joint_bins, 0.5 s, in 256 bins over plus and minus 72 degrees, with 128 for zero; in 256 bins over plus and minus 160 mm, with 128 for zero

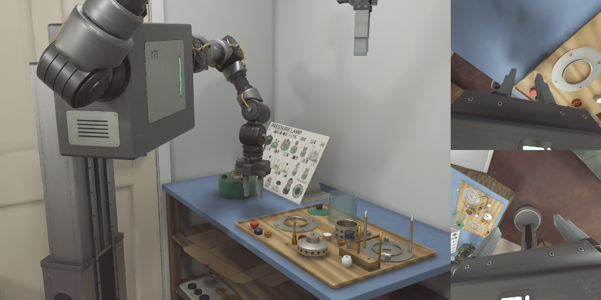R joints 141 -2 -131 69 -74 62 150, 555 -103 607, 0 0 -100, 0 -100 0, 110. L joints 21 92 -78 115 -35 -19 1, 198 555 91, 0 1 -100, 98 -22 0, 40. Torso joints 889. Base. Camera 580 -1041 639, -28 93 -23, 96 28 -2

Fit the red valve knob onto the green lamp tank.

128 129 129 129 128 127 129 255 136 106 126 134 111 106 148 92 130 128 128 128
